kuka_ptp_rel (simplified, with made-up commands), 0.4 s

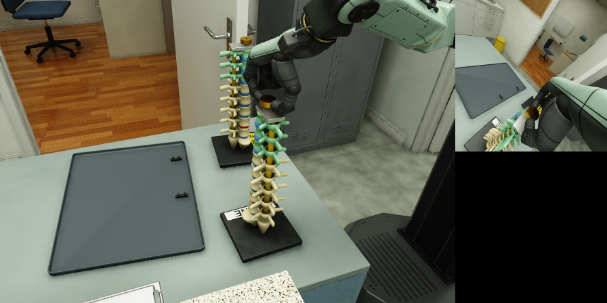R joints -17 37 76 -39 -109 78, 706 69 339, 1 1 -100, 26 -96 0, 11, tips 22 35 128, 23 77 130, 8 54 75, -13 52 67. Torso joints 841. Base. Camera 974 610 686, -26 -75 -60, -95 32 0

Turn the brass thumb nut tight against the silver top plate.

PTP_REL {A1 1.25, A2 -5.78, A3 10.91, A4 3.73, A5 7.34, A6 -17.54}
GRIP(13.9)
SET_thumb({thumb_x -0.1, thumb_y -4.4, thumb_z 0.6})
SET_index({index_x 0.0, index_y 4.1, index_z 1.1})
